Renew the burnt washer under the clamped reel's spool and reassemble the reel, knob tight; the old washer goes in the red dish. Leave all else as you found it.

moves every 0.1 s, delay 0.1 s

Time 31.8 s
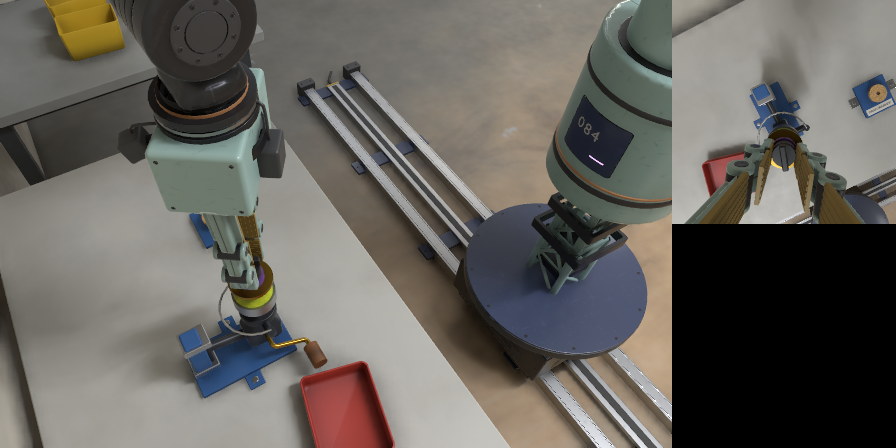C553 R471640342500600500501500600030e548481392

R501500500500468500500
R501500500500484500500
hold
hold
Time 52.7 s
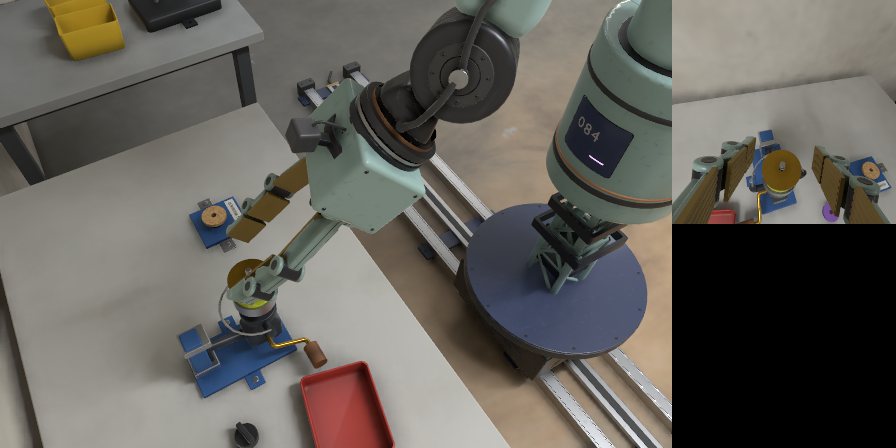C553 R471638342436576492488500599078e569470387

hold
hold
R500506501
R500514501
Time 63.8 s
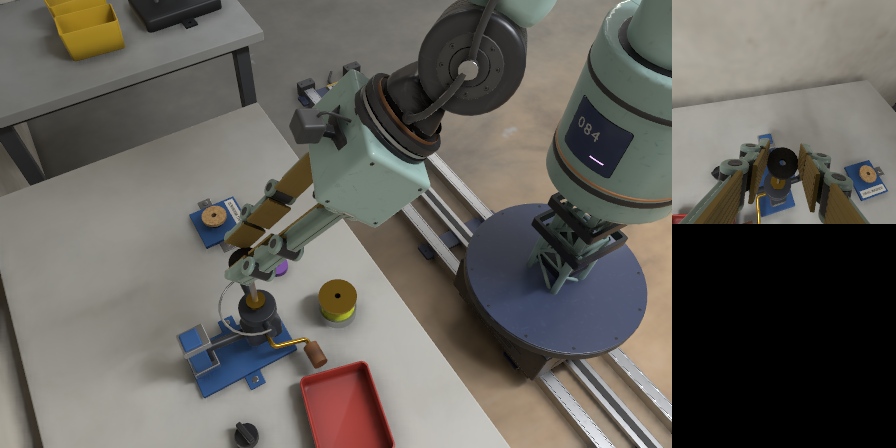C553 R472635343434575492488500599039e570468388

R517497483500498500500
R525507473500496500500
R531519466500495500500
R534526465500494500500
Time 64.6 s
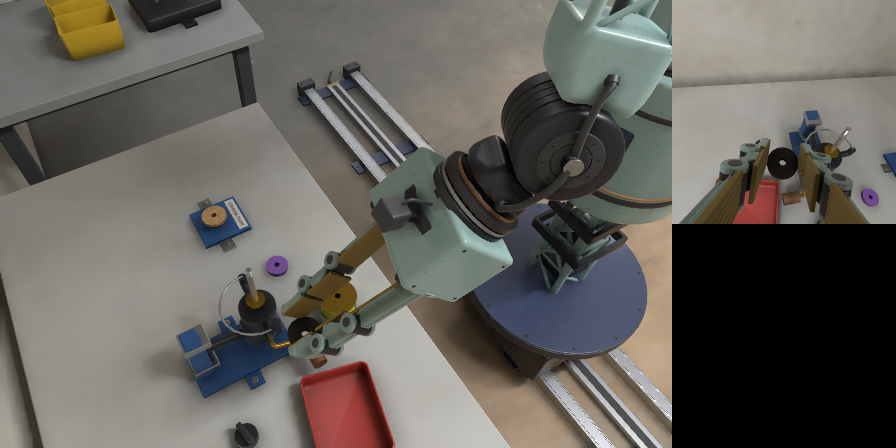C553 R491647322435574485477499597039e576475371

R519546479499493499500
R514546485499494499500
R508536492
R504524497499497499500
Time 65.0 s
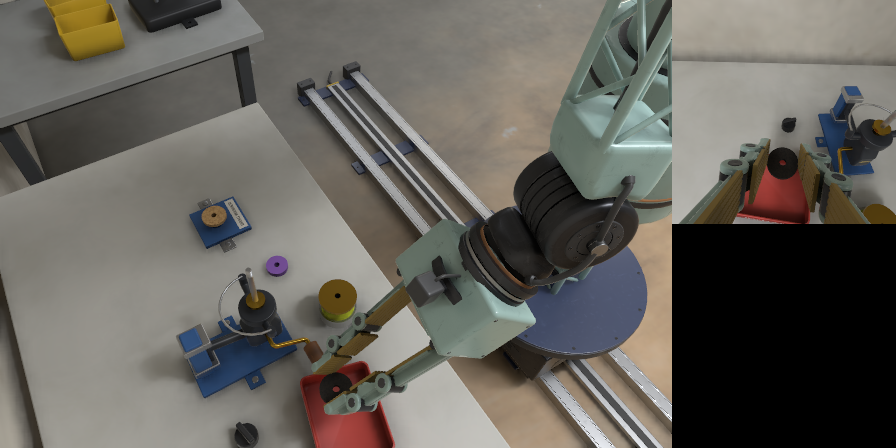C553 R500668313437574479468499595039e571492354

R501511500
hold
hold
hold
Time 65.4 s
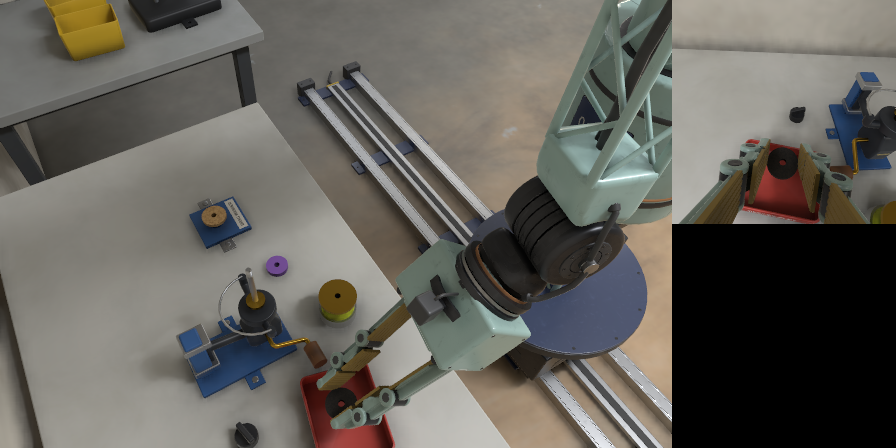C553 R500672312438575477466500594039e569494353

R500505505500501500500
R500510509
R500520509
R499526505
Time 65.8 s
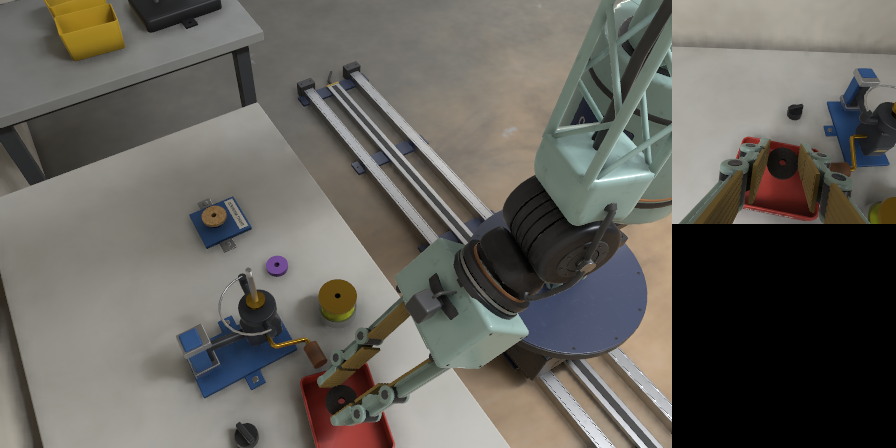C553 R500674314438575478467500594039e568495353

R499527502
R500522500
R501513500
R500507500500501500510
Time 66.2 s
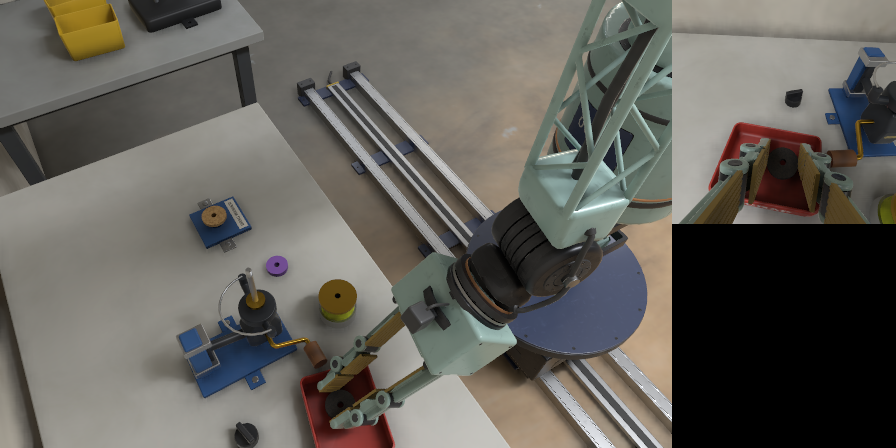C553 R500684316437575478467500594039e563504348

R500503501500501500508
hold
hold
hold
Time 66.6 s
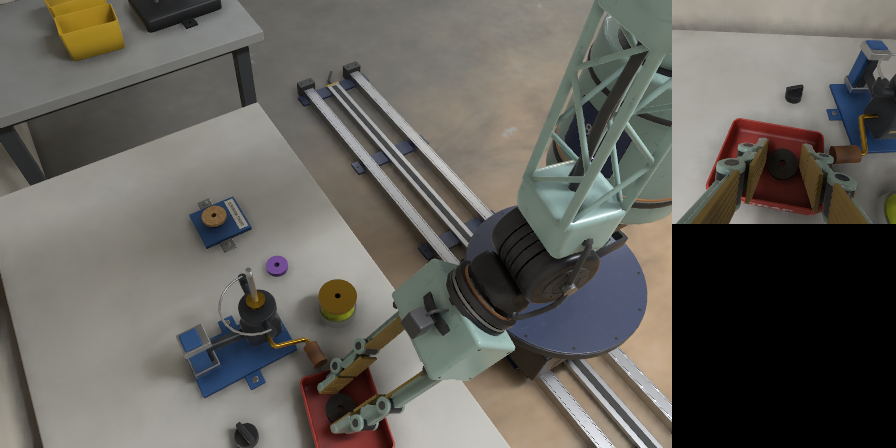C553 R500686316437575478468500595048e562506346

hold
hold
hold
R500493500
R500483500
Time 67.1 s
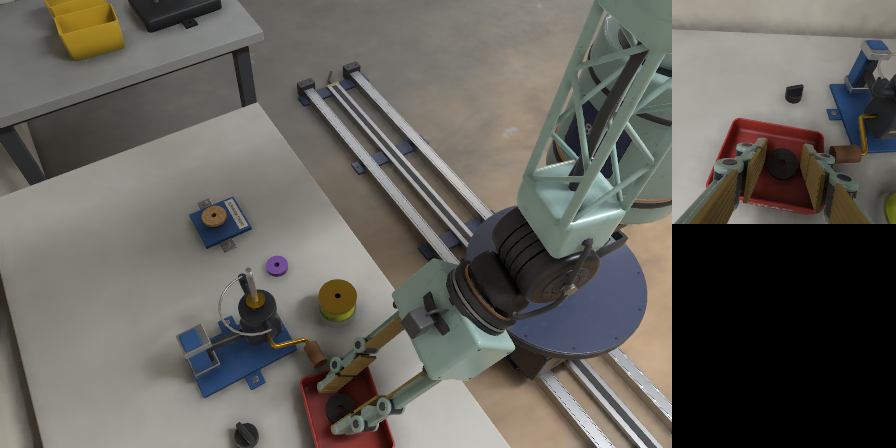C553 R500686316437575478468500595048e563506346

R500467501
R498455502500502500500
R495446507500504499500
R492445512501505499500
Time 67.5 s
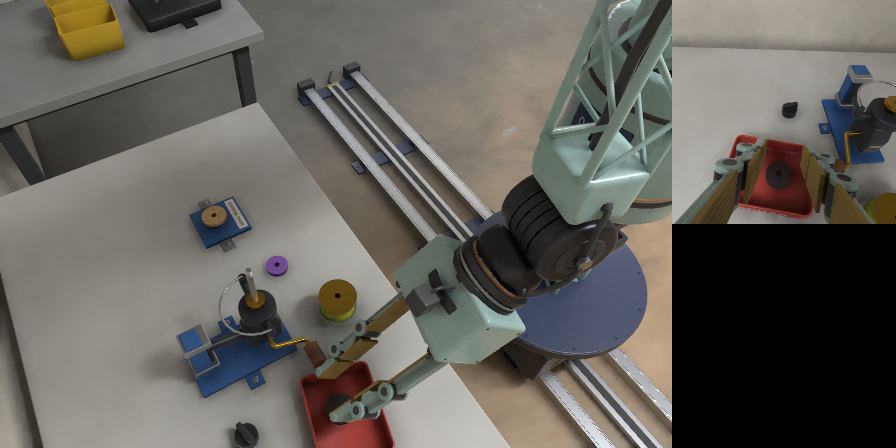C553 R500671316437574479469501595048e567495352

R487448519501505500500
R483451524500506500514
R478456531500506500500
R476461536500506500500
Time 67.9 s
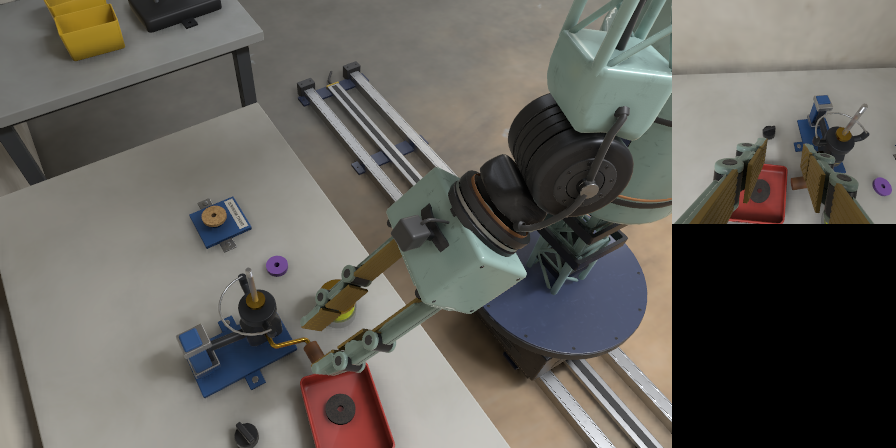C553 R494650325436575484476501597051e574478368

R473469540501507501500
R471475543501508501500
R470482545501508501500
R468487547501507501500
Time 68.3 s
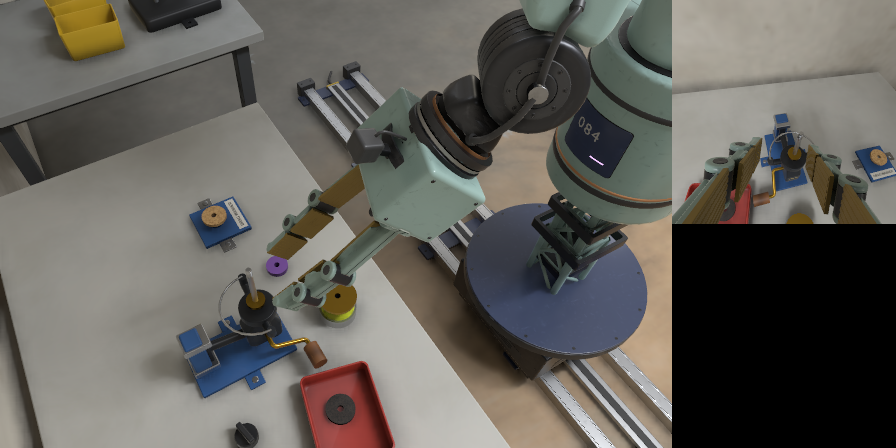C553 R483638341435575489485501599062e575468384

R468493548501507501500
R468499548501508501500
R468505548500508501500
R468510547501508501500
